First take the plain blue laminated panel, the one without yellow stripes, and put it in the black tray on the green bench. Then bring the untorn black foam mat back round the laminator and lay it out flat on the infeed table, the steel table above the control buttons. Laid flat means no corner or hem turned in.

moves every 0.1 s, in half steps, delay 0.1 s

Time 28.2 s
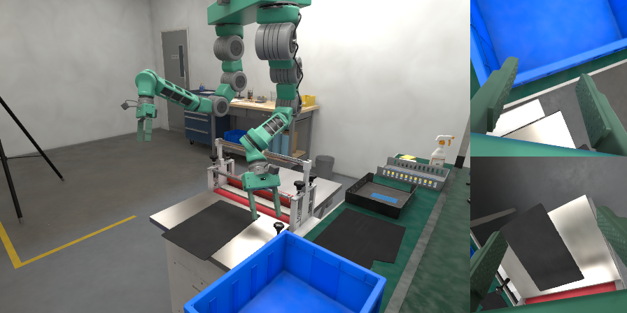C519 R398576522493594468445523580104e474551598 L517611426513580441403500477065e557542547

B565496434
B562496437
B561497438
B556498443
B552498447
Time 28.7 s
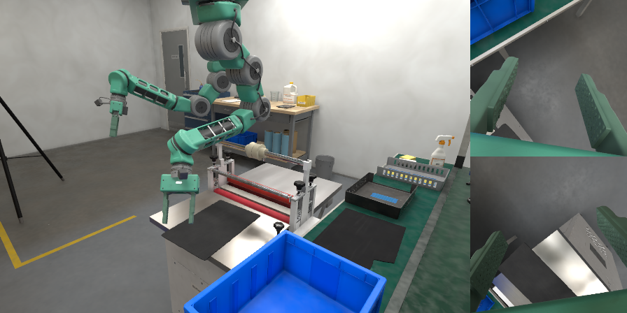C519 R356576544485594471468523592104e447551597 L445611420497580440400500504065e512542525

B547498452
B544498456
B539499462
B533499467
B528500471
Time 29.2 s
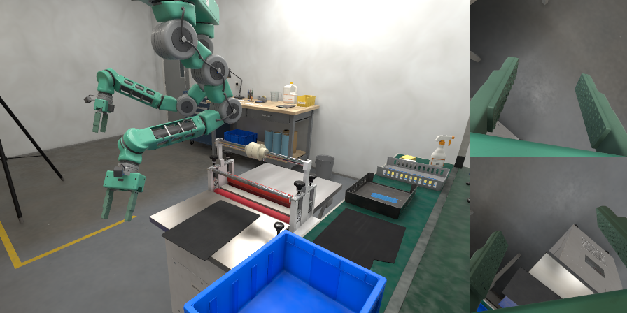C519 R335576562480594474483523596104e433551601 L403611426488580441402500520065e485542519

B522500477
B516500483
B511500490
B505500496
hold
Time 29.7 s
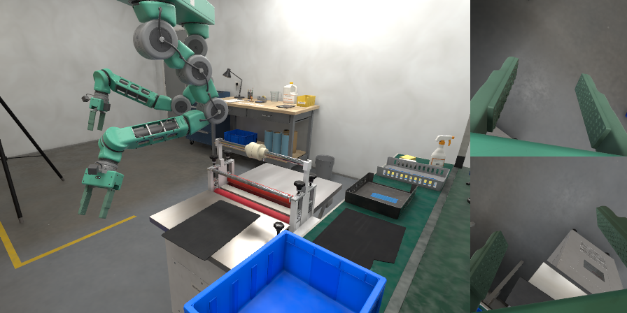C519 R328576569479594475488523597104e428551602 L388611429485580442403500525065e476542517

hold
hold
hold
L508506502502496496497
L519514504506492491492
L531524506509486484500
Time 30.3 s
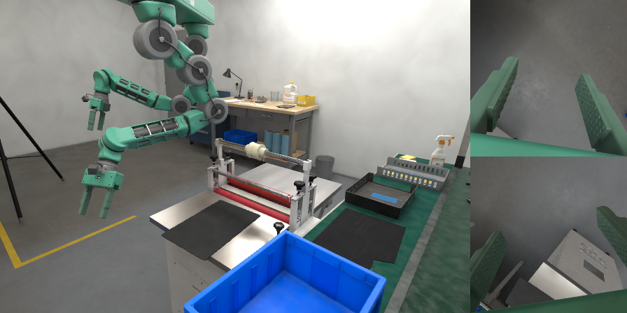C519 R328577569479594475488523597104e428551602 L390612429487581443403501524065e475543517

L542530508511482481487
L548534511513480477500
L551534511515478476494
L549534512515478476500
L549534515515478476500
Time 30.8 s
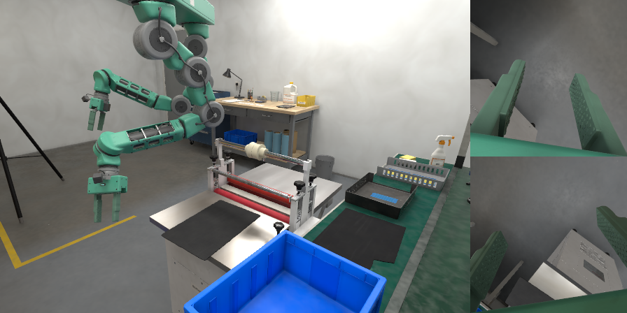C519 R328577569479594475488523597104e428551602 L400619431509586450402515510047e471546515

L550534517515476476500
L550530517513476477500
L549530520513476477500
L549530522515476476500
L546530522515474476500
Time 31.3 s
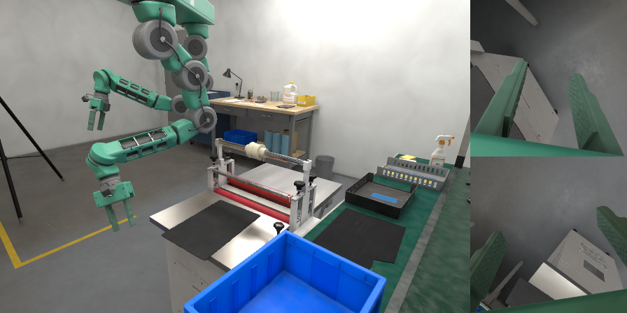C519 R328577569479594475488523597104e428551602 L414629436538587468408537492046e462551511

L545528523513474477500
L543528524513476477500
L542528527513476477500
L540528526512474478500
L537530526512474478500
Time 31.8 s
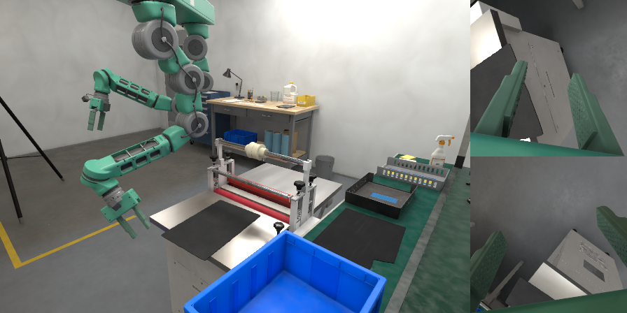C519 R328577569479594475488523597104e428551602 L424635442559580487420556479046e455554508

L536532529510474476500
L533530528512474478500
L532530529512474478500
L529530529510472479500
L527532530509472477500
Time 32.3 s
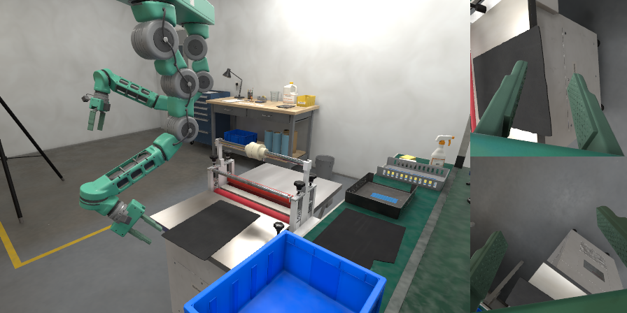C519 R328577569479594475488523597104e428551602 L433643449574567510439573469046e446558502

L525532529509472477500
L523534530509472477500
L518536531508474480500
L515542536506478484500
L512550540505482487500
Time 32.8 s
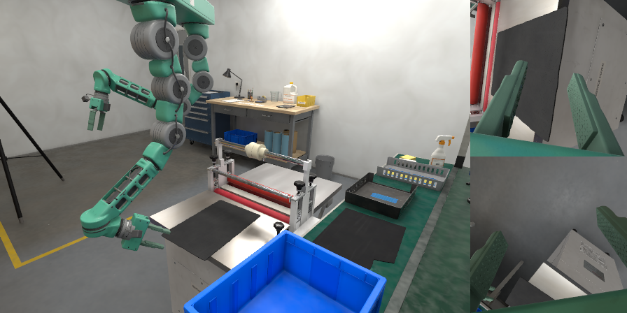C519 R328577569479594475488523597104e428551602 L439652457580549534463585463046e435561492

L507556543
L502554539
L499544534
L498532523
L498518511
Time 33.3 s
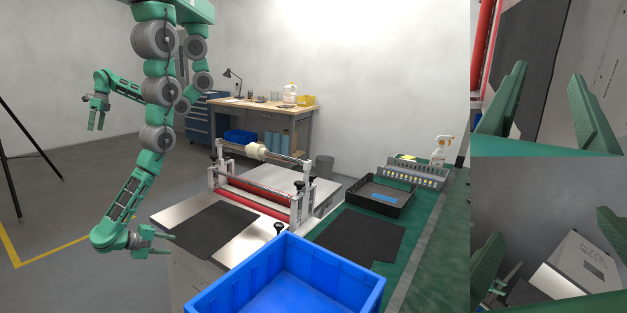C519 R328577569479594475488523597104e428551602 L441666468580543541472588463046e428563483

hold
hold
hold
hold
L513502505
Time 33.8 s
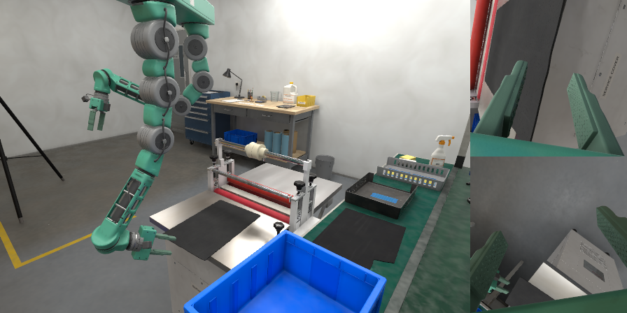C519 R328577569479594475488523597104e428551602 L441667469580543541471588463046e428563483

L527504511
L542506520
L547506524
L543506521
L538506518
